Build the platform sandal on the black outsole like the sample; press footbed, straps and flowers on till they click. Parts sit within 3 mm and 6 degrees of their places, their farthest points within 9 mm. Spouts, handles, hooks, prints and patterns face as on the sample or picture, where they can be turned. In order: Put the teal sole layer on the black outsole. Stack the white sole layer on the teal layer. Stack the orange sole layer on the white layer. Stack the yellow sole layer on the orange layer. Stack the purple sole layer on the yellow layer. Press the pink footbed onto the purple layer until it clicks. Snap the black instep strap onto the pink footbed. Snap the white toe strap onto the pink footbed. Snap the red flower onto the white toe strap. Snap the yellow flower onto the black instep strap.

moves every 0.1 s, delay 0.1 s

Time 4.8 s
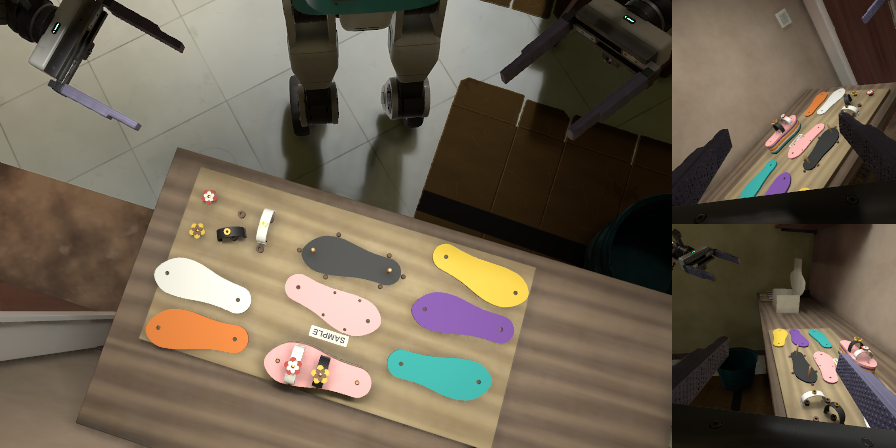C581 R432693336588518455453510412128e397722424 L571683324422518440449538577128e641718421

hold
B500500496
B500500486
B500500472
L499500500 B500500459
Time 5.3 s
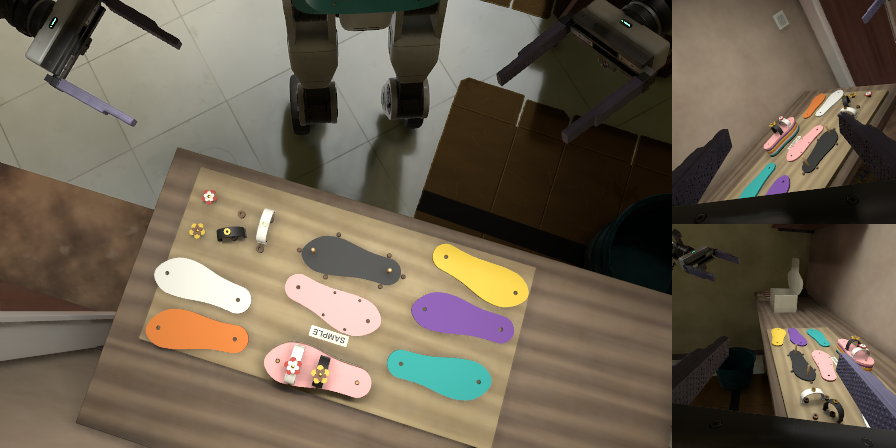C581 R430693337587518453451510413128e397722426 L570683323421518441450538578128e641718419

R499500501 B500500448
L499500500 B500500439
B500500432
B500500428
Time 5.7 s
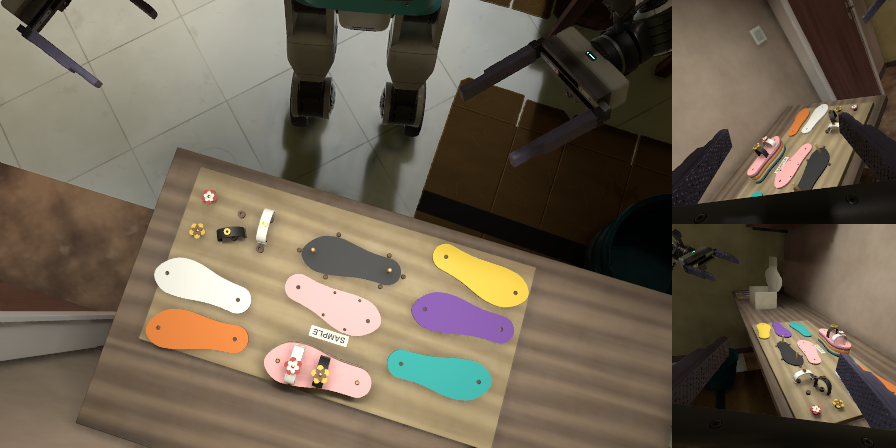C581 R416693354577518439437510423128e399722444 L550683315412518456465538585128e638718400

B500500427
R500500500 L500500500 B500500428
B500500432
B500500439
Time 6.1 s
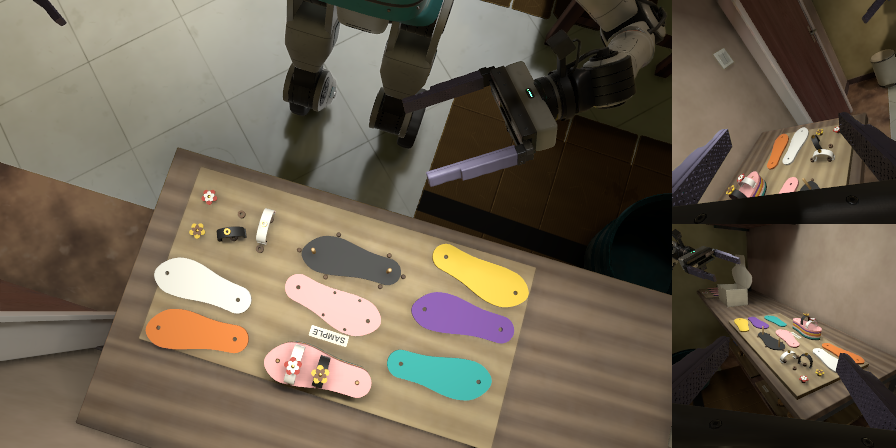C581 R402693378561518423421510439128e406722470 L525683311405518477485538591128e630718373

B500500448
B500500460
B500500473
L501500500 B500500486
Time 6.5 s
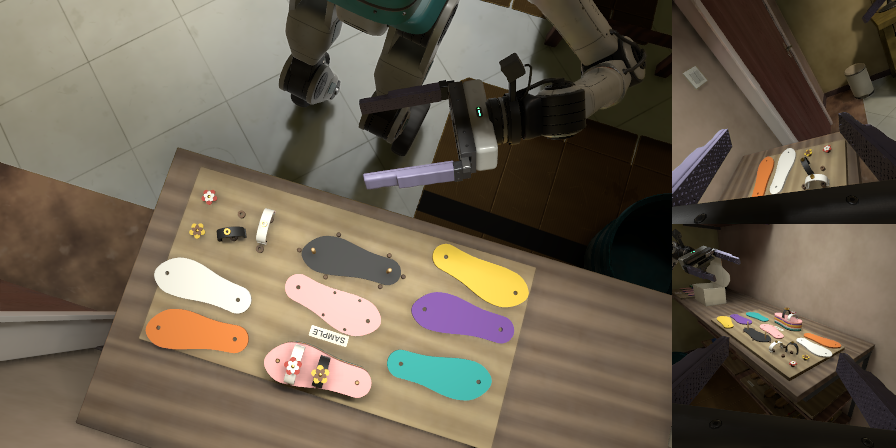C581 R396693395550518415413510451128e414722487 L508683310402518491498538592128e620718356

R501500498 L502500500 B504500499
B515500510
B529500518
B543501525
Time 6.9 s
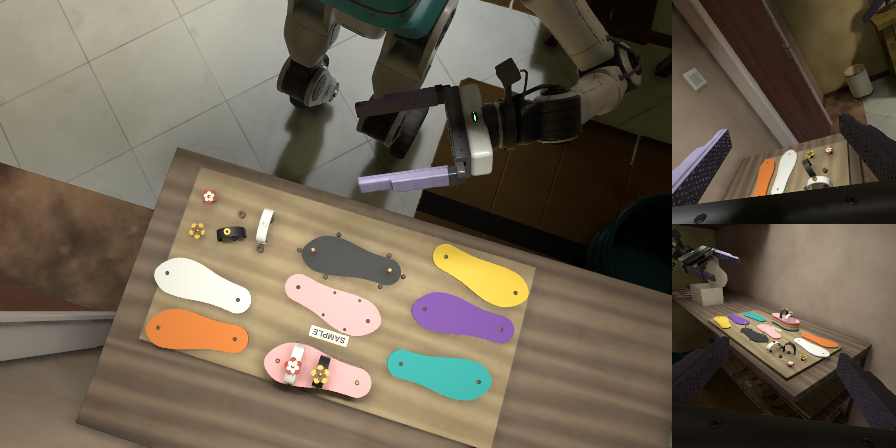C581 R395693391550518415413509451128e414722486 L507683307402518490498539592128e617718352

B552502531
L500501498 B558502534
R500500499 B559502535
B557502534
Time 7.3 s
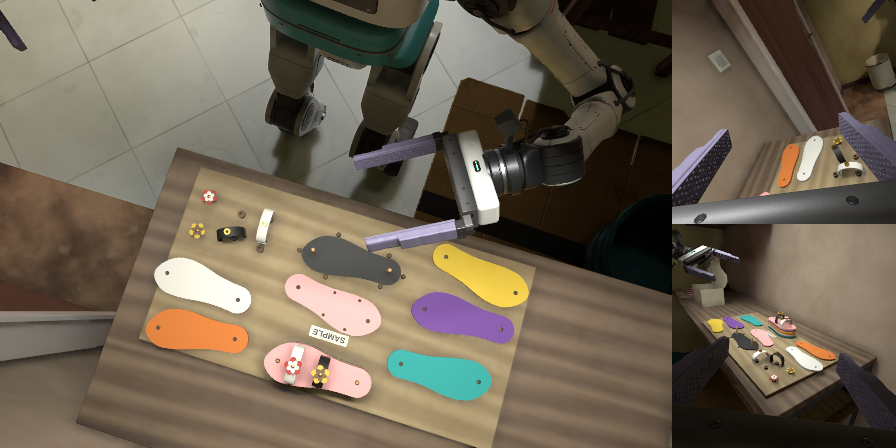C581 R389693358558518421419510443128e399722457 L508683285404518481489538592128e614718343

B550501530
B540501524
B527501517
R500499503 L500499502 B513500509
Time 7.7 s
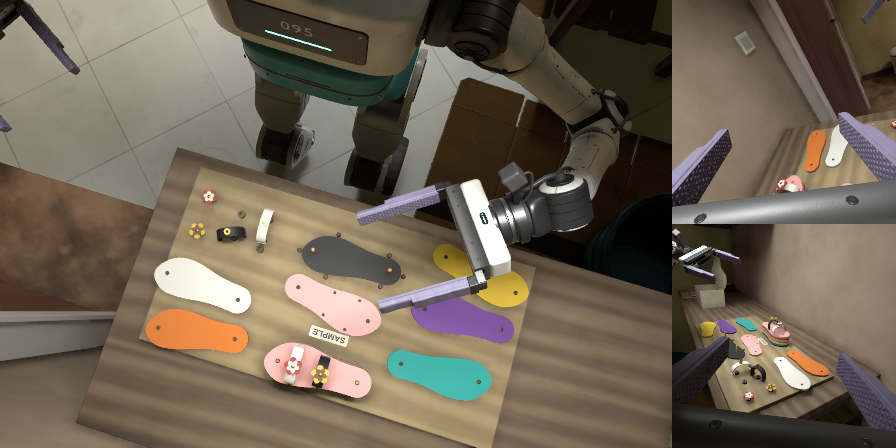C581 R386693330564518426424510436128e387722426 L511683268405518473482538591128e612718332

hold
hold
hold
hold
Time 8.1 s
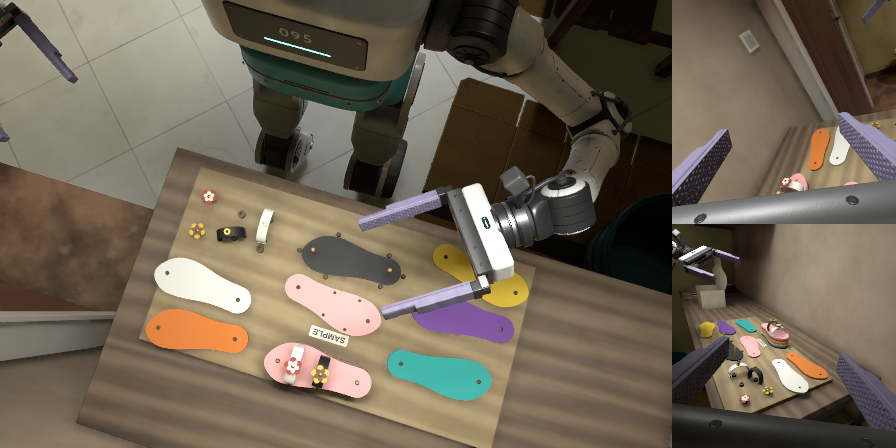C581 R385693327565518426424510435128e385722421 L512683266406518472480539590128e611718330

hold
hold
L500501500
L504507495503498498500
L511520487509493495500e504496503
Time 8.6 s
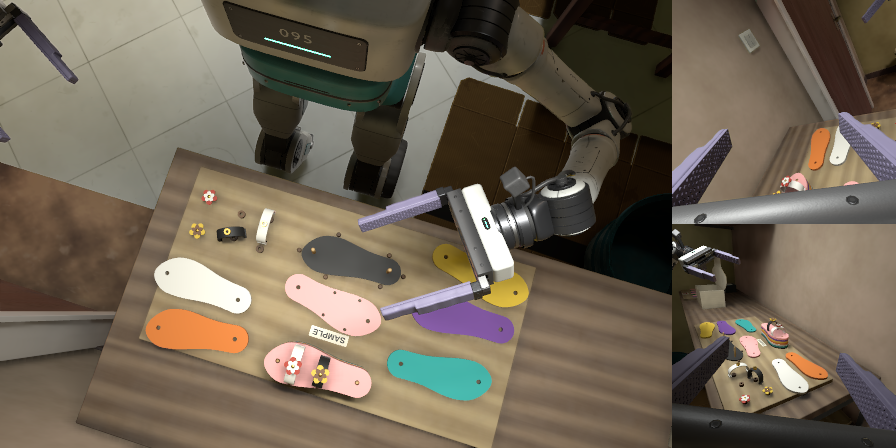C581 R385693326565518426424510435128e386722421 L512684265406519472480538590128e611718331

L521535478515487491500e506494506
L533548471521482488500e508491508
L544556467524477487500e510488509
L553557469525472487500e511486509
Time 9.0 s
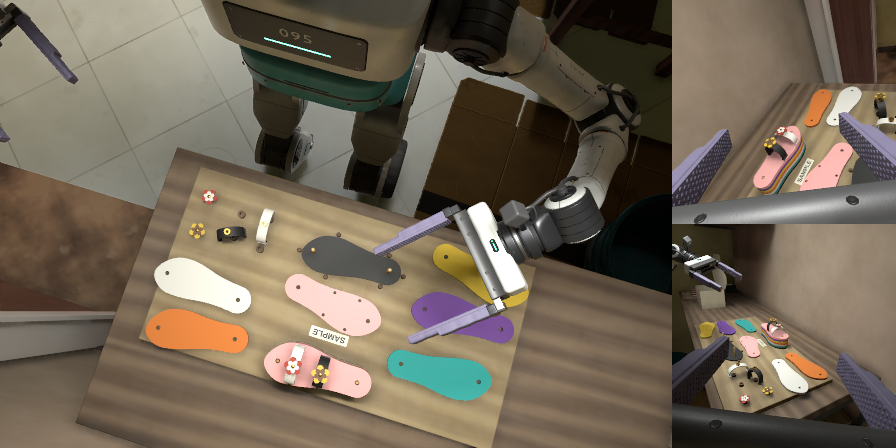C581 R385693326565518426424510435128e386722421 L521697257415536462468522592128e614715333

L557552474522471487500e510486507
L555543479518473489500
L545531486513478491500
L529518492508486494500
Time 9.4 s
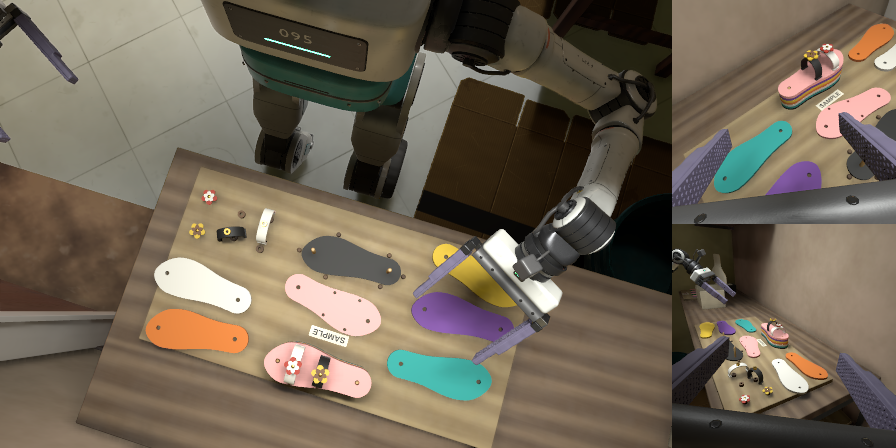C581 R385693326565518426424510435128e385722421 L544720245443564449434501575128e618711336

L512507497
hold
L500500500
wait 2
Le494511498
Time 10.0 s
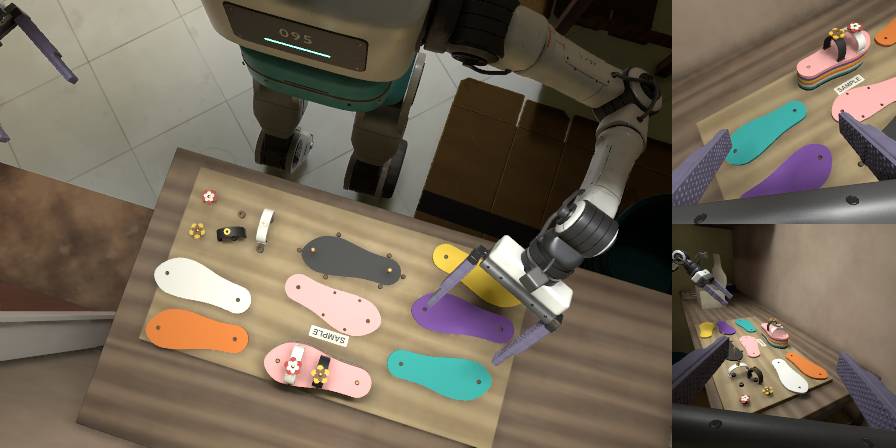C581 R385693326565518426424510435128e385722421 L552725243453571447426500567128e619709337

L500500500500499500500e484526494
Le476534490
Le471535488
Le468533486
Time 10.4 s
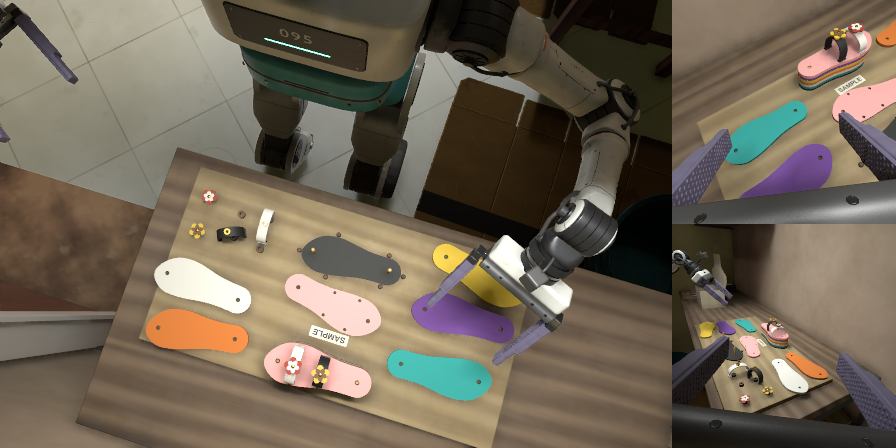C581 R385693326565518426424510435128e385722421 L552725243453571447425500566128e613718335

Le466530485
Le464527484
Le462524483
Le461520482
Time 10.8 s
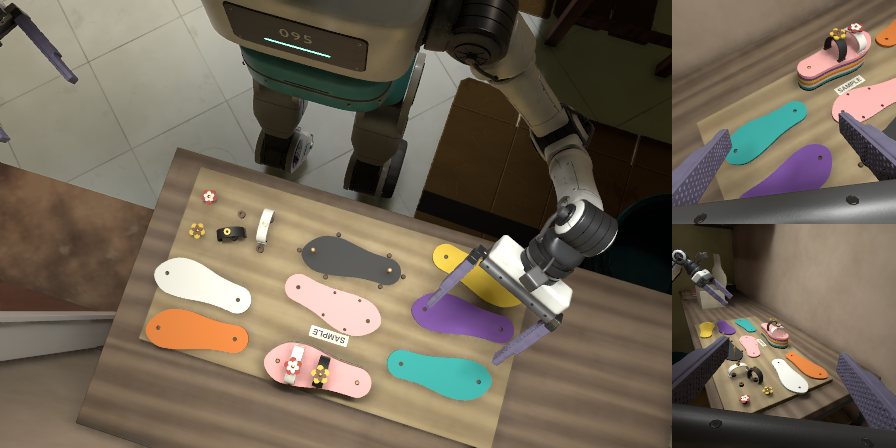C581 R385693326565518426424510435128e385722421 L552725243453570447425500566128e598732328

Le460516481
Le460512481
Le473507487
hold
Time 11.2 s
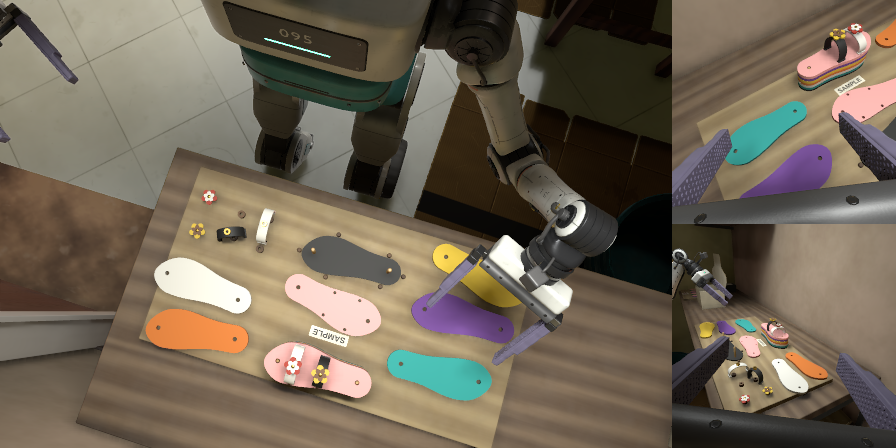C581 R385693326565518426424510435128e385722421 L552725243453570447425500566128e580739321

hold
hold
hold
R500498500 L500497500
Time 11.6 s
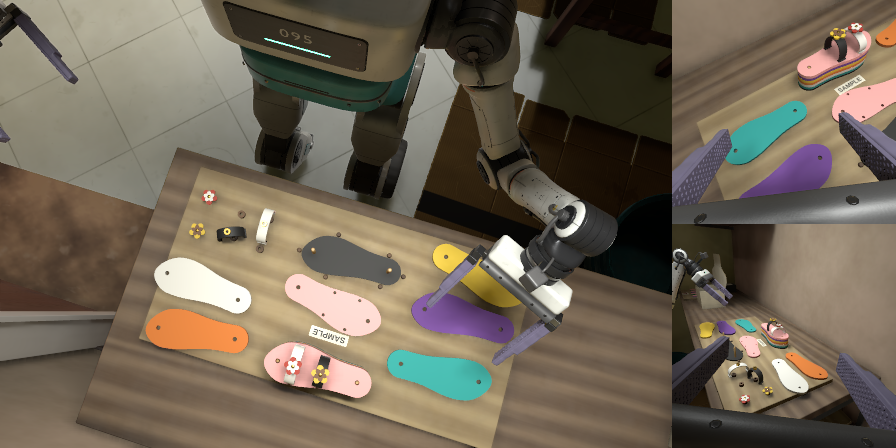C581 R385693326565518426424510435128e385722421 L552725243453571447425500566128e577740319

R500491500e500491500 L500491500e499491499
R500483500e500483500 L500484500e499483500
R500480500e501479500 L500480500e500480501
R500483500e501482500 L500483500e500481501
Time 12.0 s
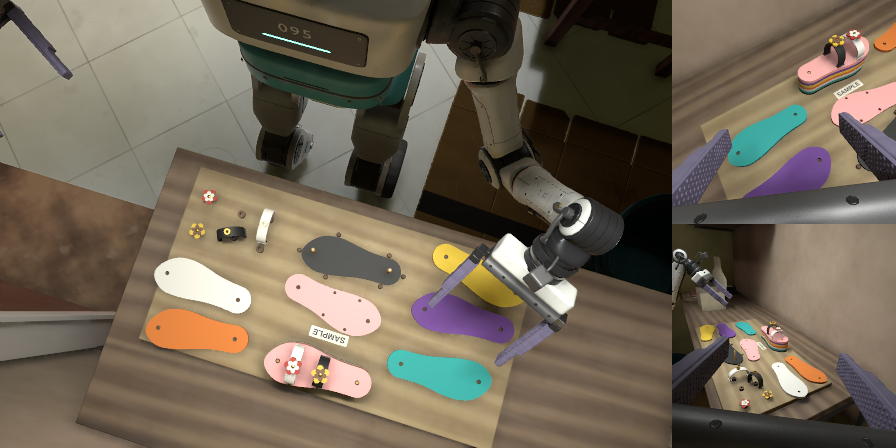C581 R385688326565518426424510435128e385718421 L552720243453571447425500566128e577736319

R500490500e501488500 L500489500e499488501
hold
L500500500
hold
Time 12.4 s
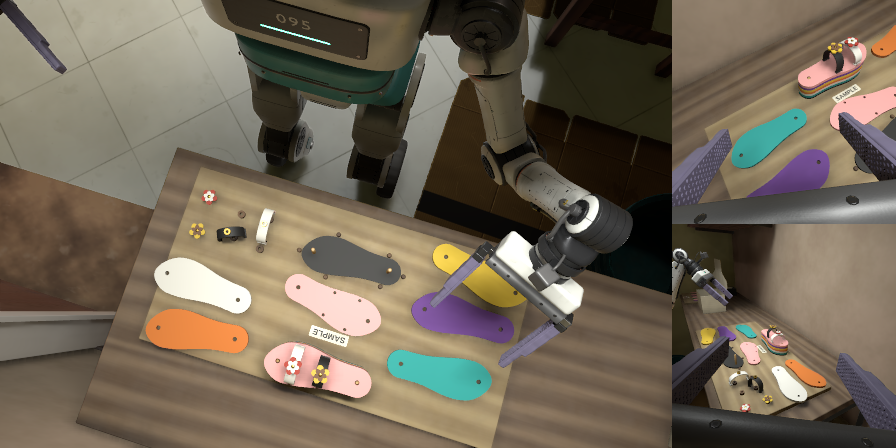C581 R385684326565518426424510435128e386713421 L552716243453571447425500566128e577731319

hold
hold
Le517496507
Le534490515
Le539486517
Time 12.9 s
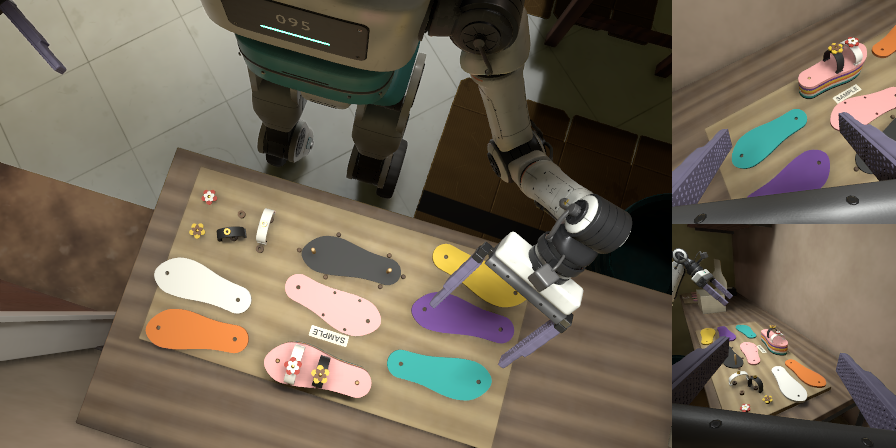C581 R385684326565518426424510435128e386713421 L552716243453571447425500566128e580730320

Le538483517
Le537480517
Le536477516
Le534474515
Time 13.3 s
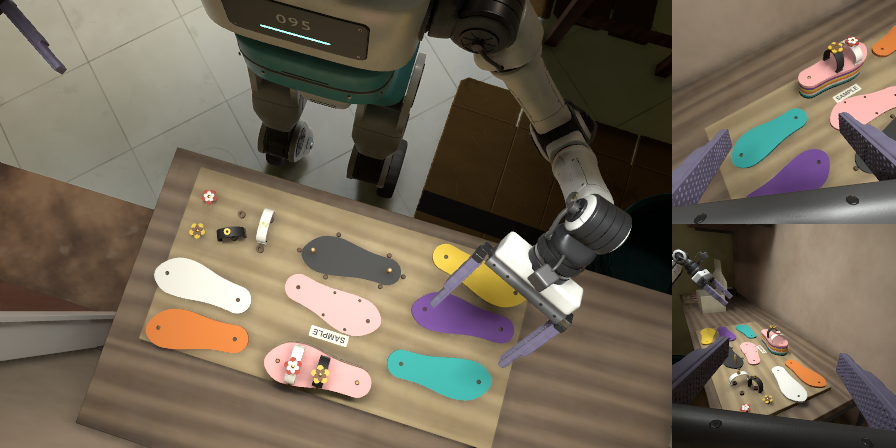C581 R385684326565518426424510435128e386713421 L552716243453571447425500566128e597723328

Le531472514
Le521479509
R500500500 L500500500
hold
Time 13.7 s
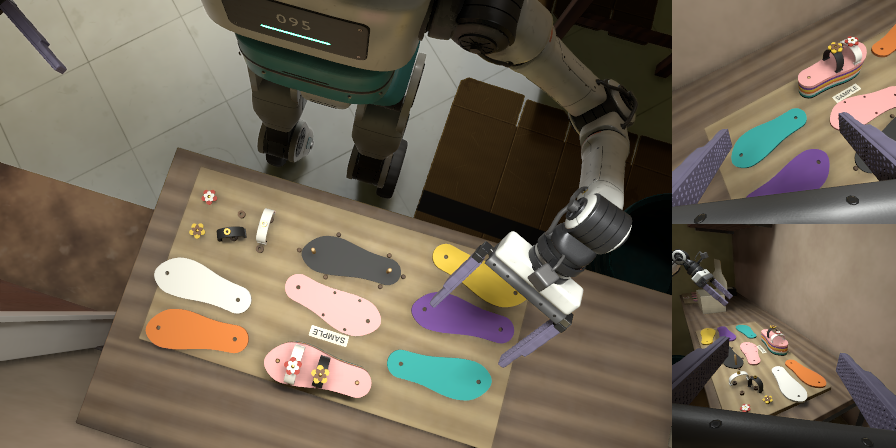C581 R385684326565518426424510435128e386713421 L552716243453571447425500566128e610712333

hold
L501502499501498499464
L502504497502494498500
L503508494503489497500
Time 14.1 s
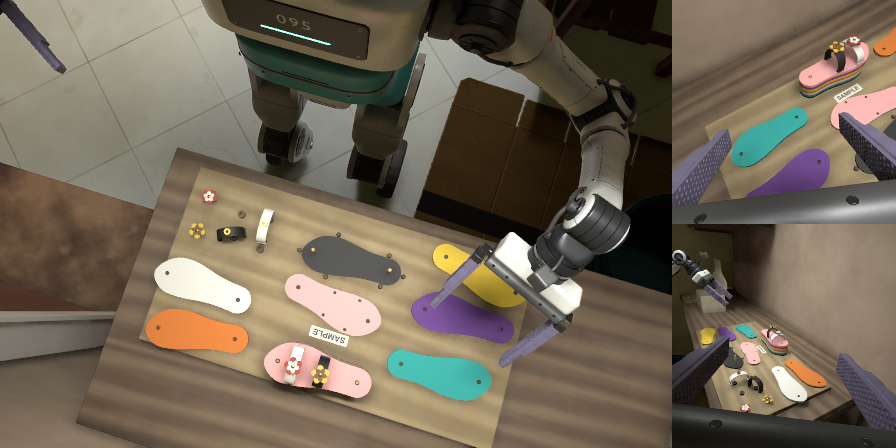C581 R385684326565518426424510435128e385713421 L552716243454571447424500565128e610712333

L504512491505484497500
L505515489507479497500
L506517488508476496500
L507518488508474496500
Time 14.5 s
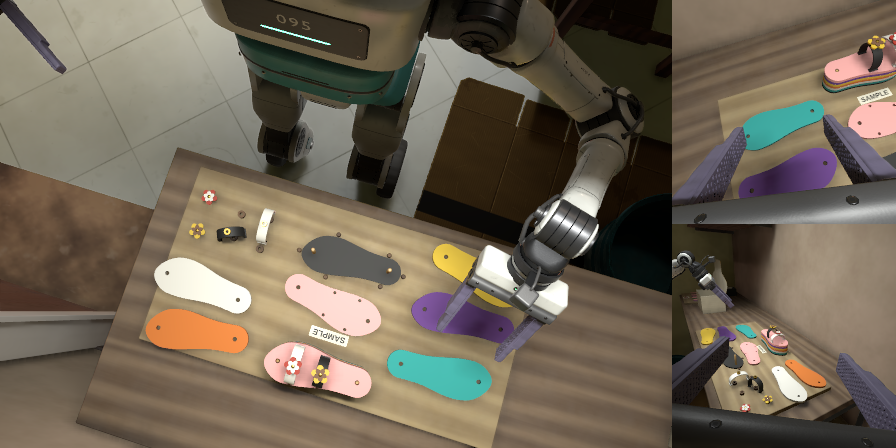C581 R386684326565518426424510435128e385713421 L554722238474578444409499542092e611709329

L507518488507473498500e485501472
L506518488507473499500e480507473
L504519489506473500500e484499473
L505518489505473500500e490491475
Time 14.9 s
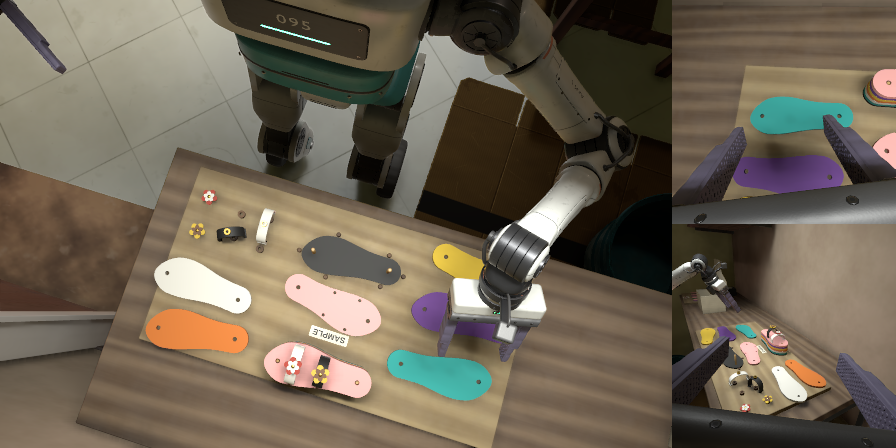C581 R385684326565518426424510435128e385713421 L557730233499585447400500502092e606708317

L506518489504473501500e490489476
L504518488502473501500e488490477
L504519489501472501500e487491478
L505518489499472500500e485492479
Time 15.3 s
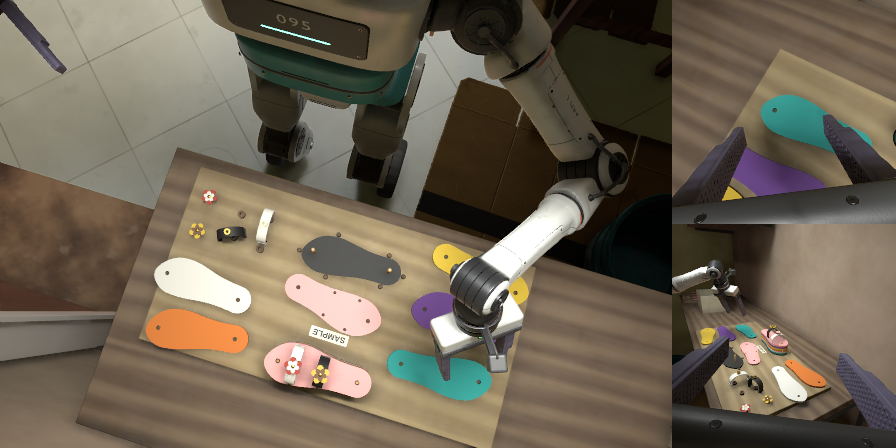C581 R386684326565518426424510435128e385713421 L559738228519588455408500461092e601704306

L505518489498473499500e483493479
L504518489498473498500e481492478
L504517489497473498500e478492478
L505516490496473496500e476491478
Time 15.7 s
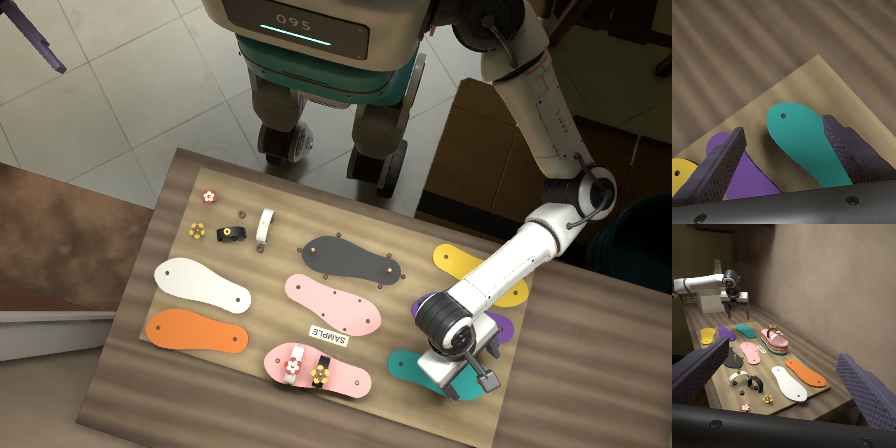C581 R385684326565518426424510435128e385713421 L561746223538586466432501427092e593700296

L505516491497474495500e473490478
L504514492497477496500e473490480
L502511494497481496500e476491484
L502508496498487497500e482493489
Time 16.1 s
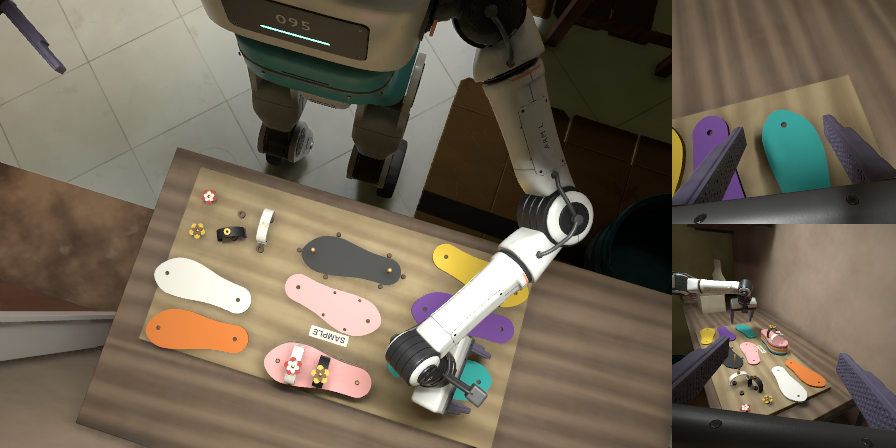C581 R385684326565518426424510435128e385713421 L563752219553582478460501408092e581696287

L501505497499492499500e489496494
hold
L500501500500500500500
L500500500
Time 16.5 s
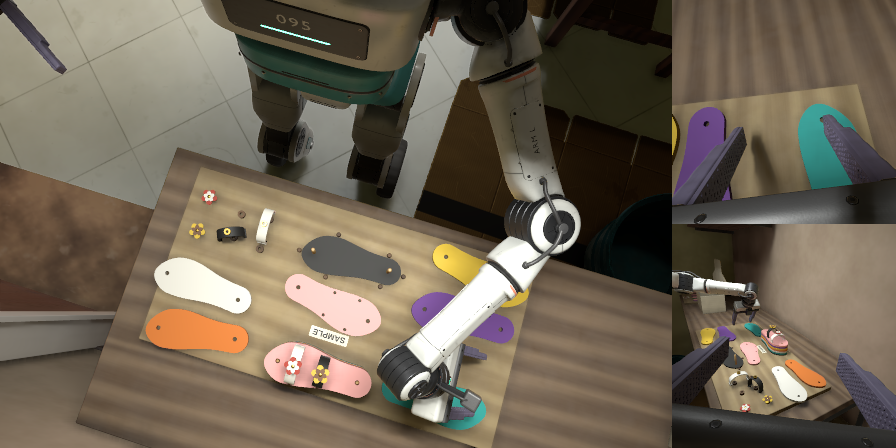C581 R385684326565518426424510435128e385713421 L563755218558580484474500403092e576694283

hold
L500500499
L499500495
L497499490500501500500e493494495
L495500484500502500500e489489492
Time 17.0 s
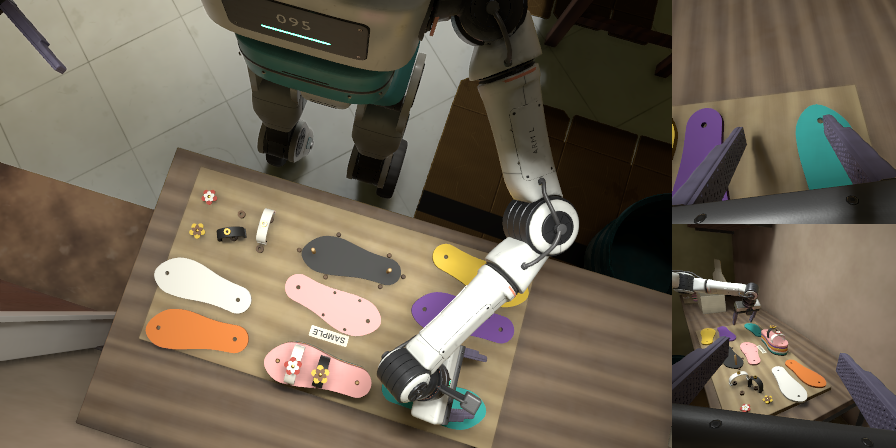C581 R386684326565518426424510435128e385713421 L563755217558580484474500404092e575694283

L494501479500503500500e483488490
L494505477e479491491
L495509479500502500500e479495494
L497511485500502500500
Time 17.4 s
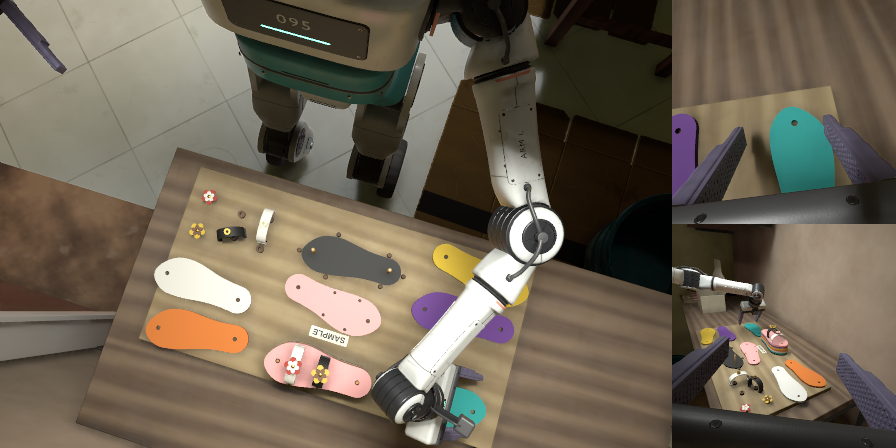C581 R385684326565518426424510435128e385713421 L561756209558580483471500404092e568690279

L498512492499502500460
L499511497499501500460
L500507499500500500460
L500503500
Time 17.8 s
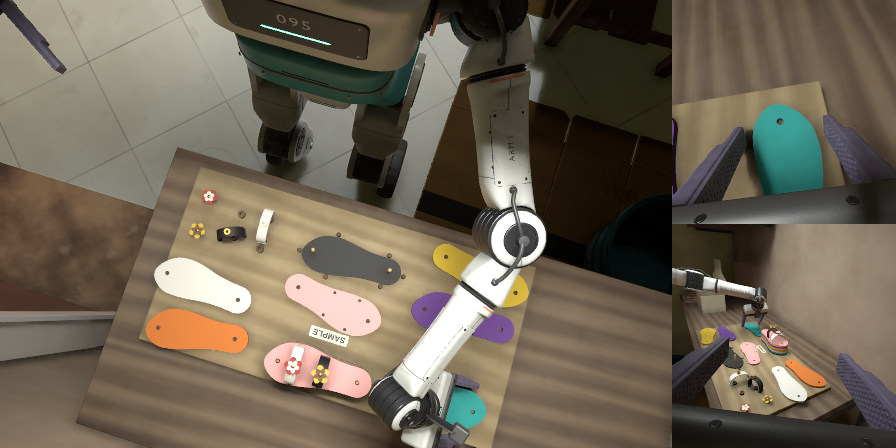C581 R386684326565518426424510435128e385713421 L560760204558580481469500405092e562691278

L500501501500500500460
L500500500500500500490
L500500500500500500490
L500500500500500500490
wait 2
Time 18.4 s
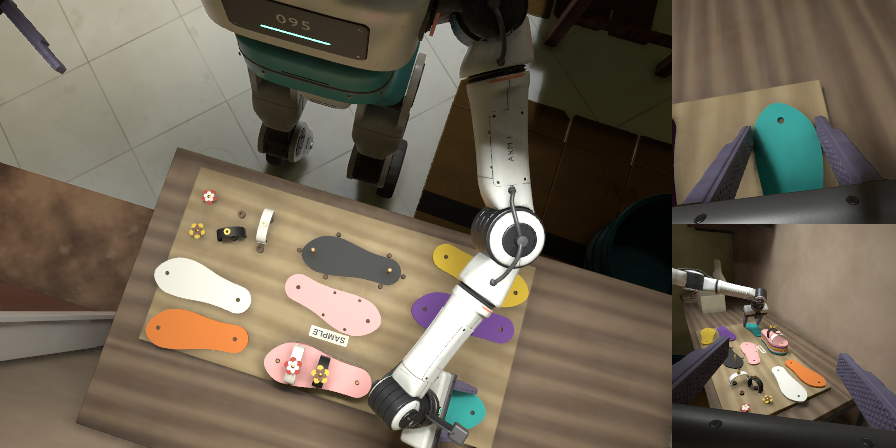C581 R385684326565518426424510435128e385713421 L560761204558580481469500405074e561691278

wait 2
L499497501500501500500
L498493501500503500500
L495489503500508500500
L491488505500514501500
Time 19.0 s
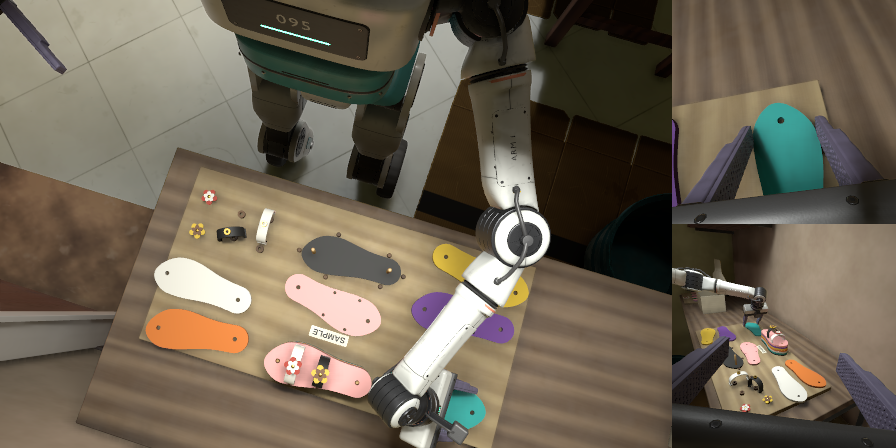C581 R385684326565518426424510435128e385713421 L559759205557580479465500406074e563690278

L487490509500521500500
L483492512500526500500
L480494513501529500500
L479496514501530500500
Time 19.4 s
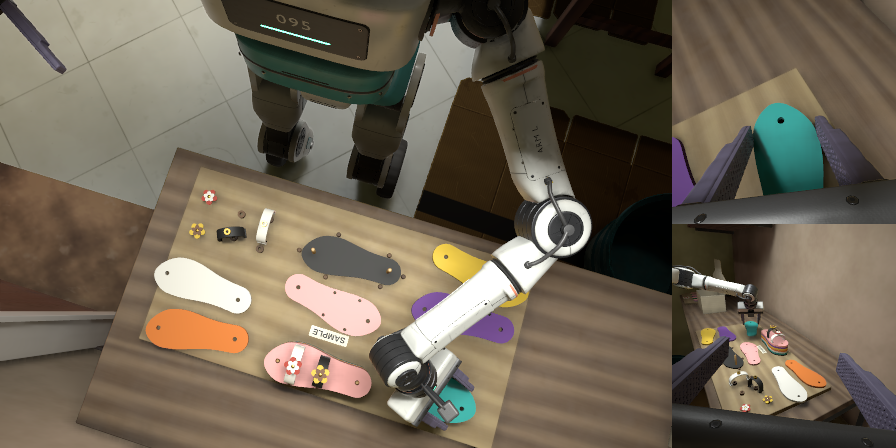C581 R385684326565518426424510435128e385713421 L553755209546579461436500423074e577689282

L478496514501530500500
L478496515500530500500
L478497515500530501500
L478497515501530501500
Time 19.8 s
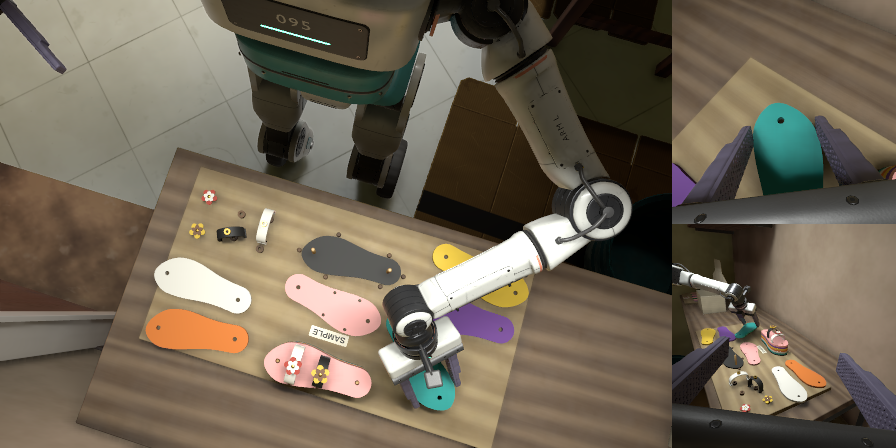C581 R385684326565518426424510435128e385713421 L543753215524579444408500460074e590687288

L478497516501529500500
L477497517500529500500
L477496517500530500500
L478496518501530500500
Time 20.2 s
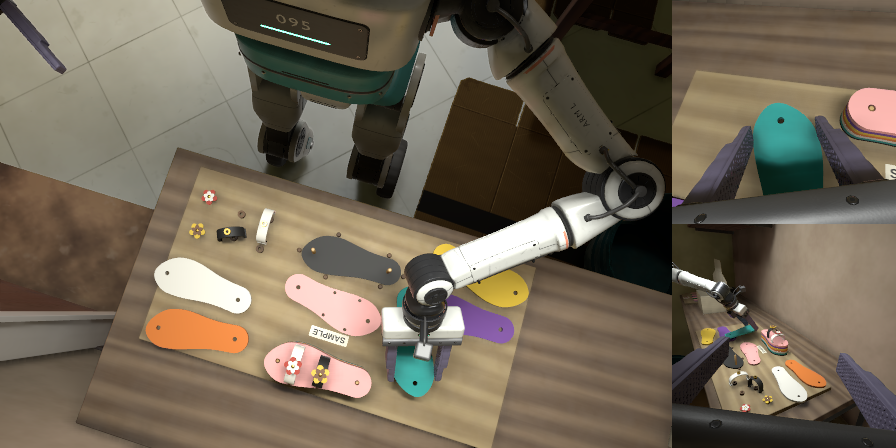C581 R385684326565518426424510435128e385713421 L534752223498580440400501504074e601684294

L478496519501530501500
L478496519500530501500e513488511
L478496519500530500500e510488508
L478497520500531500500e507490506
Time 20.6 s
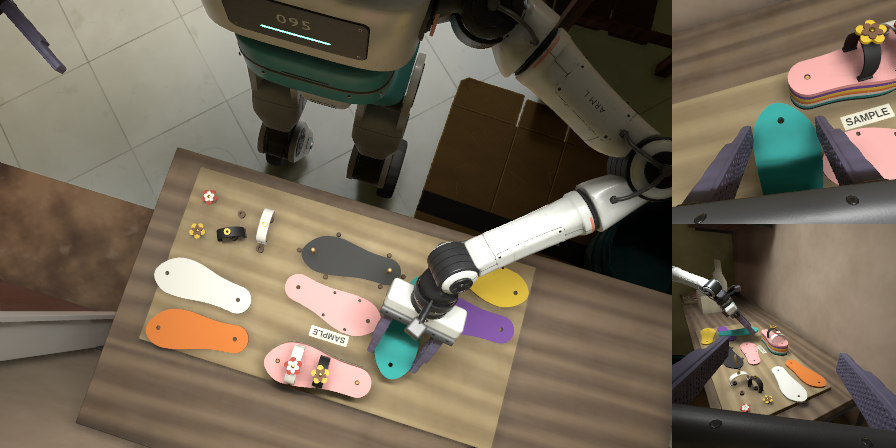C581 R386684326565518426424510435128e385713421 L525750230474580446410500543074e608679300

L479497521500531500500
L480496521500530500500
L480496521500530500500
L480497522501531500500
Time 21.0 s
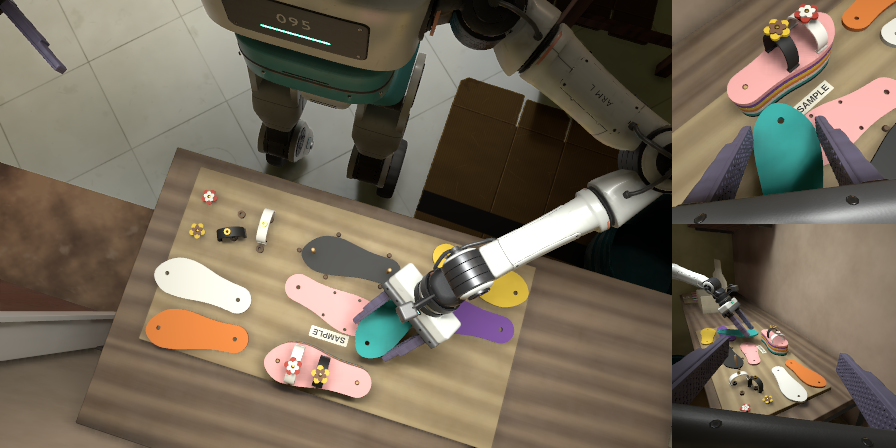C581 R386684326565518426424510435128e386713421 L515748240451580465443500582074e610676302

L480497523500531500500
L481496523500531500500
L481496524500531500500
L482496523500530500500
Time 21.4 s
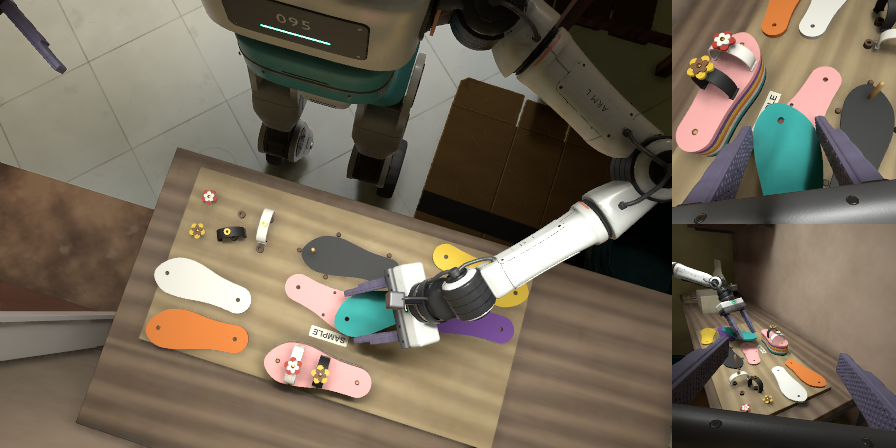C581 R385684326565518426424510435128e386713421 L506747250440580491485500599074e607676299

L485497521500527500500
L487497518500523500500
L491498513500517500500
L495499507500510500500
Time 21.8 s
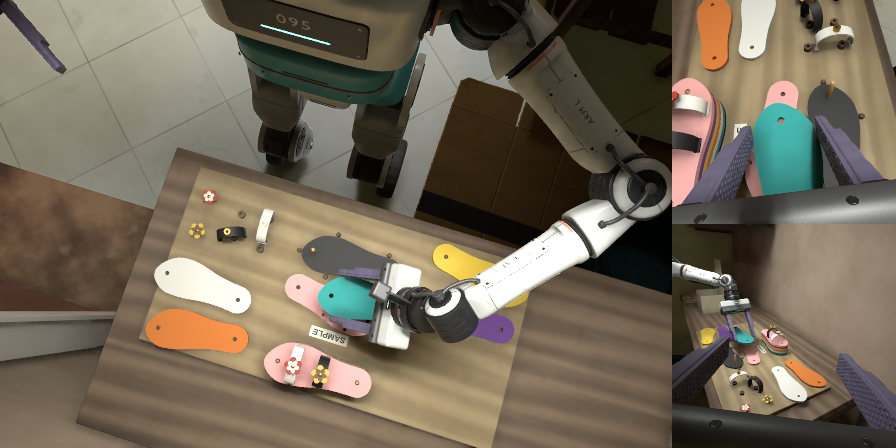C581 R385684326565518426424510435128e386713421 L500745259441580514523500597074e600678293

L498499503500505500500
hold
L500500500
hold
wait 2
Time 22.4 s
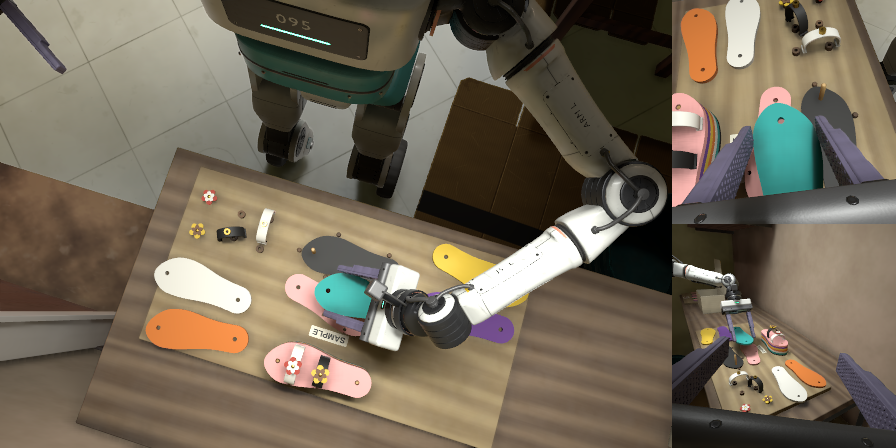C581 R385684326565518426424510435128e386713421 L499745260442580518530500595074e598679291

hold
L501501501
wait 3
L497500506
L494500513500499500500
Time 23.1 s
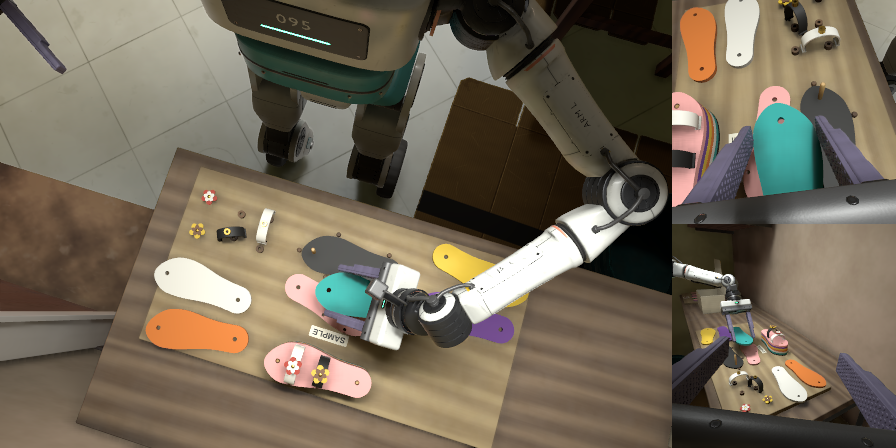C581 R385684326565518426424510435128e386713421 L499745260442580518530500595074e598679291

L491500523
L489501531500499500500e505496503
L488502534500499500500
L488502531500499500500
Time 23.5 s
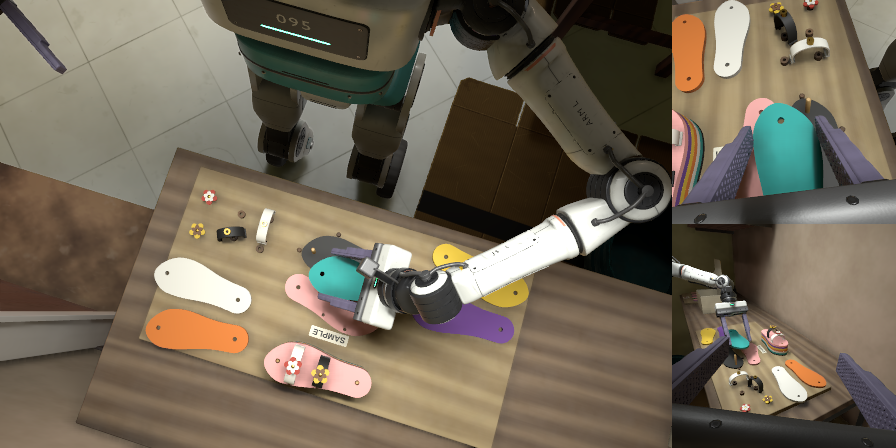C581 R386684326565518426424510435128e385713421 L496746269442580517528500596074e600678292

L491505521
L496510511
L499514505
L499516501
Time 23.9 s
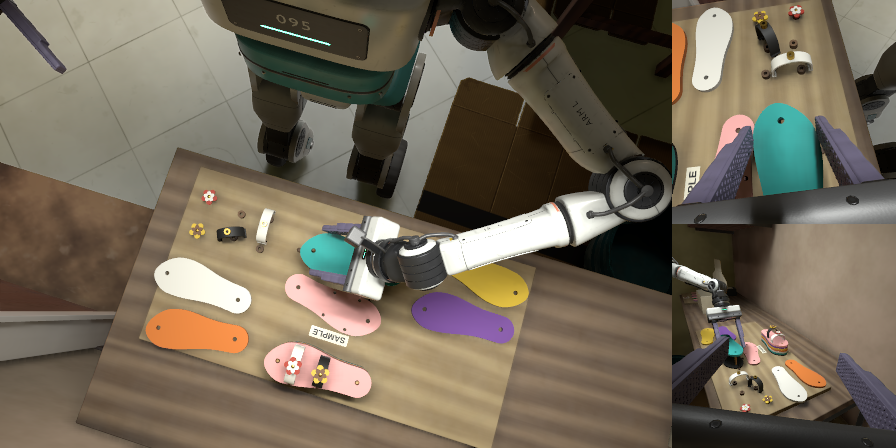C581 R385684326565518426424510435128e385713421 L492748279442580516527500596074e600679293

L500520500
L500522500
L500518500
L501512499500499500500
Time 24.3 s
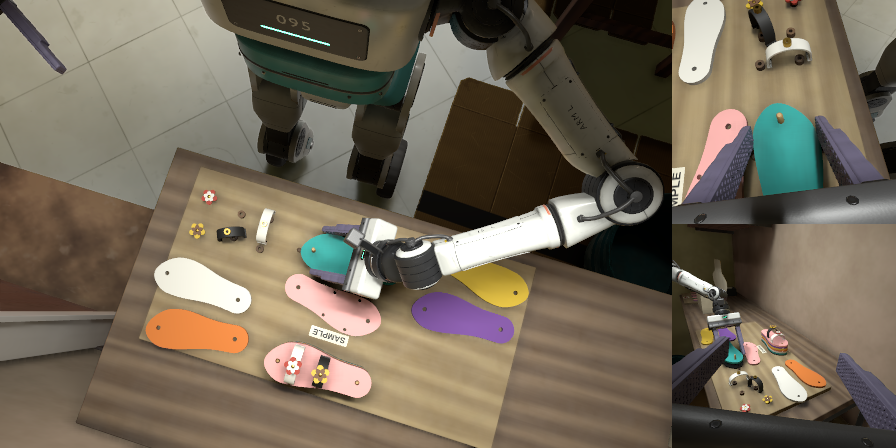C581 R385684326565518426424510435128e385713421 L492756279442580517528500596074e599682292

L500506499
L500502500
hold
hold
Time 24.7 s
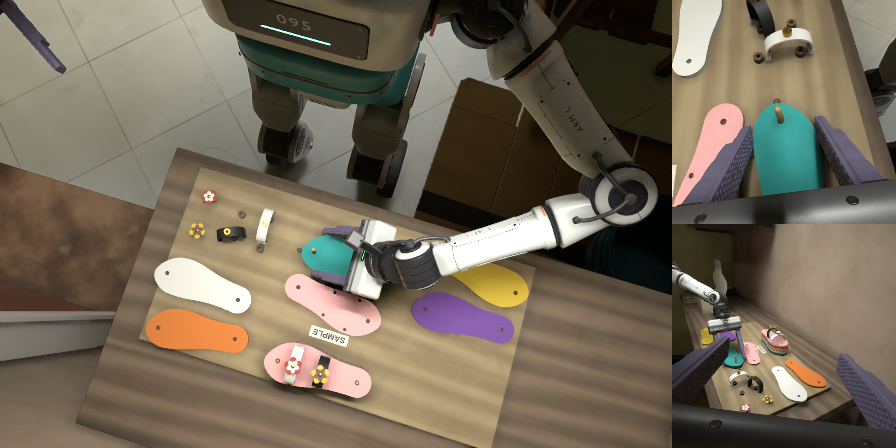C581 R386684326565518426424510435128e385713421 L492760279442580516527500596074e599684293

L500500500500500500514
hold
hold
hold
hold
